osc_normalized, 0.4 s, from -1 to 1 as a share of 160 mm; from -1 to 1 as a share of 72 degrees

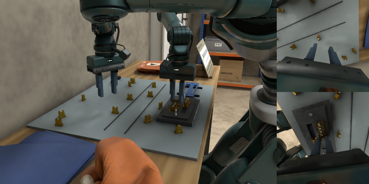R 249 39 56, -1 1 -100, 100 0 -1, 16. L 459 136 91, 0 0 -100, 54 84 0, 39. Base. Camera 101 795 355, 33 -88 -34, -94 -35 -1

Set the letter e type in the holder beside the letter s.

[0.001, -0.001, -0.051, 0.000, 0.000, 0.000, 0.79, 0.000, 0.000, 0.000, 0.000, 0.000, 0.000, 0.29, 0.000, 0.000, 0.000]
